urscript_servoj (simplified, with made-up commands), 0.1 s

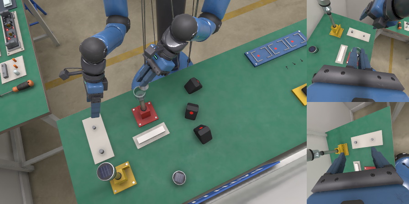R joints 1 12 117 -12 -100 -120, 562 -268 235, 46 -21 -86, -83 -45 -34, 78. L joints -29 12 123 18 -94 162, 488 -87 301, 40 -58 -71, -82 -57 0, 11. Torso joints 701. Base. Camera 837 2 920, -40 -7 -91, -6 100 -5
right: servoj([0.0190, 0.2008, 2.0483, -0.2008, -1.7502, -2.0997])
right: rq_move(43)
left: servoj([-0.4988, 0.2157, 2.1485, 0.3229, -1.6347, 2.8211])
left: rq_move(225)
set_torso([0.701])
set_base([0.000, 0.000, 0.0000])

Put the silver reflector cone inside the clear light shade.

right: servoj([0.0168, 0.1999, 2.0517, -0.2024, -1.7522, -2.0988])
left: servoj([-0.5181, 0.2358, 2.0902, 0.3096, -1.5912, 2.8226])
left: rq_move(232)
set_base([0.000, 0.000, 0.0001])
